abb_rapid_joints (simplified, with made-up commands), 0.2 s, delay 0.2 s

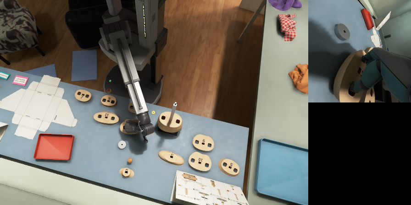R joints -50 76 169 -32 -106 96, 463 350 777, -33 -25 -91, 58 -81 1, 40, tips 16 4 123, 16 85 123, 7 33 70, -8 29 64, -17 31 56. Torso joints 627. Base. Camera 664 656 2178, -29 -18 -94, -52 86 0
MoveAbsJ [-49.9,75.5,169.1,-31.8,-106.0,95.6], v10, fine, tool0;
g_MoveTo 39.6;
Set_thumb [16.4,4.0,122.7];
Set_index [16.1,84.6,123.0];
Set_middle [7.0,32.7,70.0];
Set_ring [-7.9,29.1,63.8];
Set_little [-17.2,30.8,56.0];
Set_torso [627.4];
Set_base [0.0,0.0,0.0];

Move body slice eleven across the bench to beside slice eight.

MoveAbsJ [-49.7,75.1,165.4,-31.2,-104.5,96.8], v80, fine, tool0;
g_MoveTo 24.3;
Set_thumb [19.3,41.2,115.6];
Set_index [17.9,55.7,120.8];
Set_middle [7.0,32.5,70.5];
Set_ring [-8.2,29.3,62.4];
Set_little [-16.6,30.7,57.3];
Set_base [0.2,-0.2,0.0];
